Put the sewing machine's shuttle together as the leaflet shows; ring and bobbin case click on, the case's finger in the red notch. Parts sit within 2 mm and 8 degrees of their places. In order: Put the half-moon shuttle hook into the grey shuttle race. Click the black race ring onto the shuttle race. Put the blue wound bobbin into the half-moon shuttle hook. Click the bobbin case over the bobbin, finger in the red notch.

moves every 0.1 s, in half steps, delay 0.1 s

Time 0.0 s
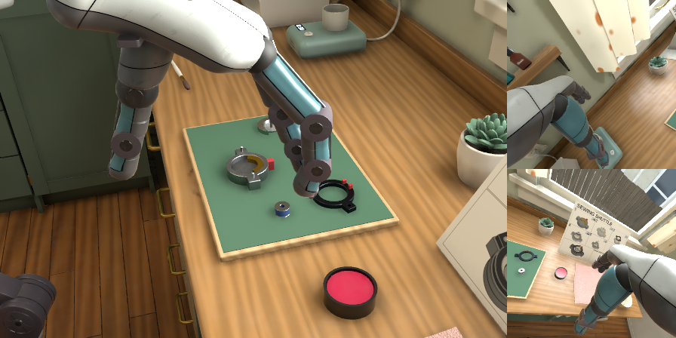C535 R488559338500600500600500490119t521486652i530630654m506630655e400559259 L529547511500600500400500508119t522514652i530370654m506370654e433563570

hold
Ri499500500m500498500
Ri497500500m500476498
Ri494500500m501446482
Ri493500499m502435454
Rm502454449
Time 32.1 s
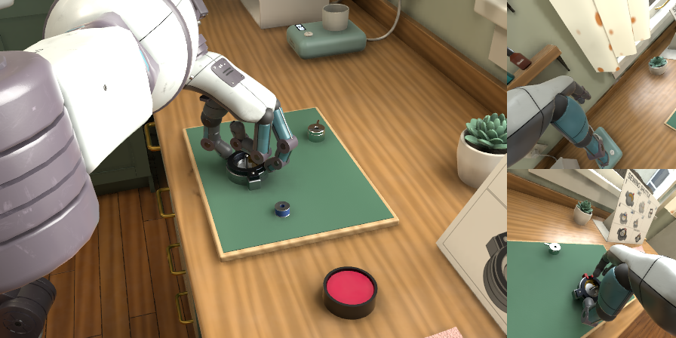C535 R492613416501600502587500450034t523520641i523596642m509554586e456543315 L529547511500600500400500508119t522514652i530370654m506370654e433563570

R500494500
R500490500m500500503
R500484500m500500504
R503480492m500500505
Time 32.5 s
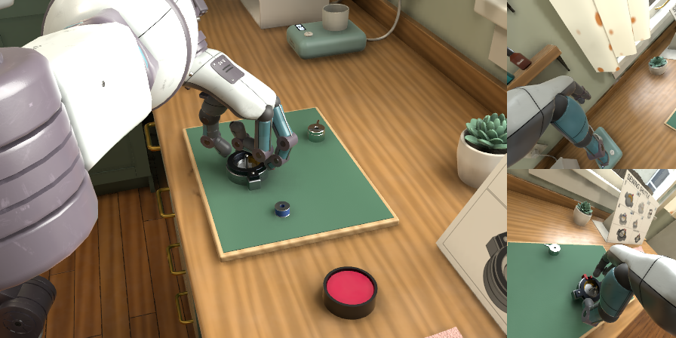C535 R492611416501600502587501450035t523520641i523596642m509554589e456542315 L529547511500600500400500508119t522514652i530370654m506370654e433563570

R510478475500498500500
R521480454499494502500m500500502
R533484428497492500500
R539492412498492499500e449498424
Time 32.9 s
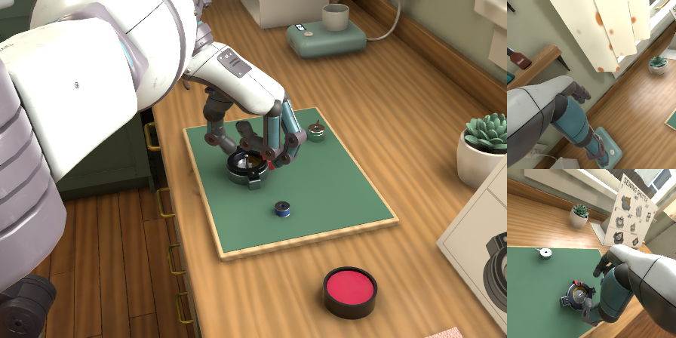C535 R496607406500600501588500453035t523520641i523596642m509554592e450541305 L529547511500600500400500508119t522514652i530370654m506370654e433563570

R537504415500492500500e450506429
R529512432500494500500e460508446
R519510457498496499500e475506467
R510504480e489506485
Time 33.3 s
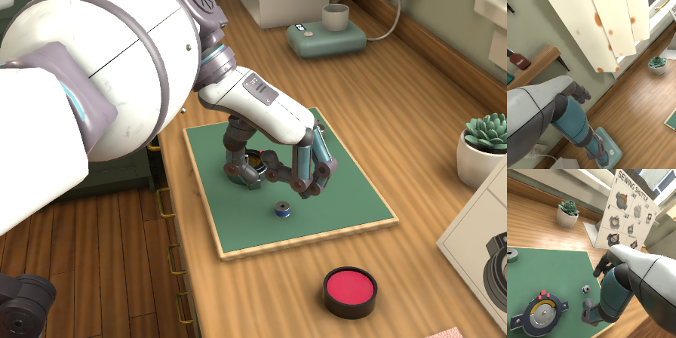C535 R503608391500600500591500458035t523520641i523596642m509554592e442542293 L529547511500600500400500508119t522514652i530370654m506370654e433563570

R504502495
R501500498
hold
hold
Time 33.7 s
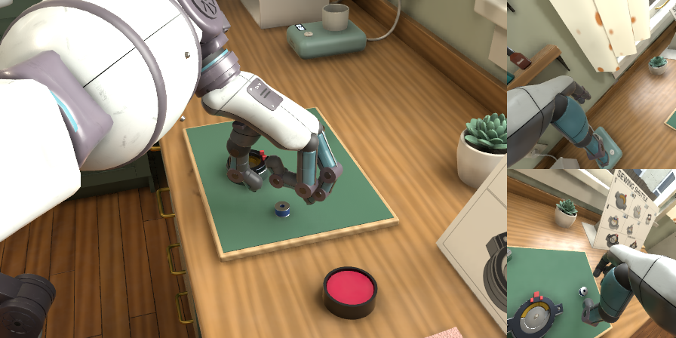C535 R503608390500600500591500458035t523520641i523596642m509554592e441542293 L529547511500600500400500508119t522514652i530370654m506370654e433563570

hold
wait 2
R500510503t501503494i501497495
R502520507t502506492i502494493
R502526507t501509493i502491494
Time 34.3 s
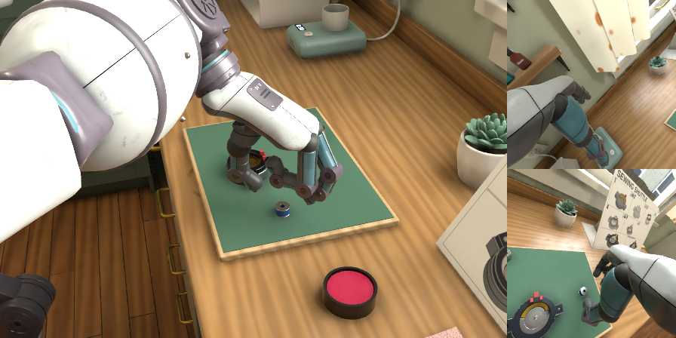C535 R503610391500600500591500458032t523522638i524594639m509554592e442543293 L529547511500600500400500508119t522514652i530370654m506370654e433563570

R502526504t500510497i501491498
R500522503i501495500
R499518502i500495500
R500514500t500501500i500496500
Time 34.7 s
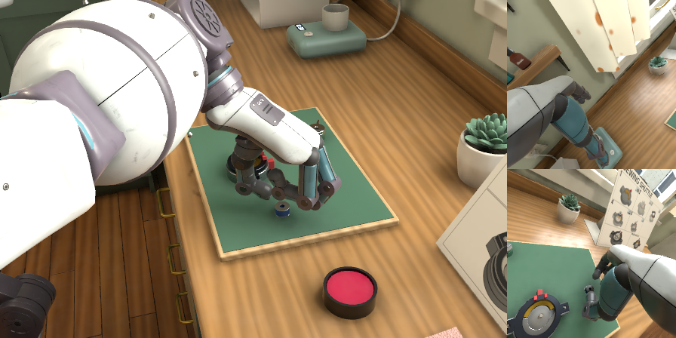C535 R504615392500600500591500458016t524533633i525585635m509554592e443546294 L529547511500600500400500508119t522514652i530370654m506370654e433562570

R500510500
Rt500502500
R500502500t500499500i500498500
Rt501503498i501495498m500500498
